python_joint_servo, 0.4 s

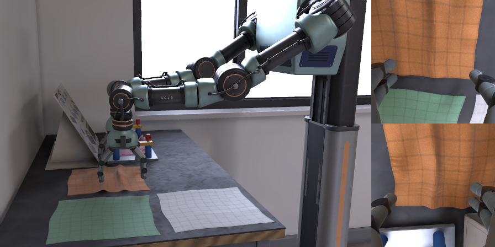R joints 51 -13 33 -4 -83 10, 632 -83 46, 1 7 -100, 100 1 2, 107, tips 0 -63 146, 12 62 147, -12 61 147. L joints 49 -12 36 -4 -85 9, 632 100 45, 2 -7 -100, -100 0 -2, 107, tips 0 63 145, 12 -61 147, -12 -62 146. Torso joints 761. Base. Camera 683 1233 426, -21 -96 -19, -98 21 1
right.servo_j([0.887, -0.229, 0.570, -0.075, -1.449, 0.178])
right.gripper.move(0.107)
right.move_thumb(0.000, -0.063, 0.146)
right.move_index(0.012, 0.062, 0.147)
right.move_middle(-0.012, 0.061, 0.147)
left.servo_j([0.854, -0.208, 0.633, -0.071, -1.477, 0.163])
left.gripper.move(0.107)
left.move_thumb(0.000, 0.063, 0.145)
left.move_index(0.012, -0.061, 0.147)
left.move_middle(-0.012, -0.062, 0.146)
torso.move(0.761)
base.move(0.000, 0.000, 0.000)

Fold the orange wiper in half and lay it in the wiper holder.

right.servo_j([0.872, -0.230, 0.600, -0.079, -1.464, 0.177])
right.gripper.move(0.108)
right.move_middle(-0.012, 0.062, 0.147)
left.servo_j([0.841, -0.209, 0.662, -0.075, -1.491, 0.161])
left.move_thumb(0.000, 0.062, 0.145)
left.move_index(0.012, -0.061, 0.146)
left.move_middle(-0.012, -0.062, 0.147)
base.move(0.002, 0.000, 0.000)
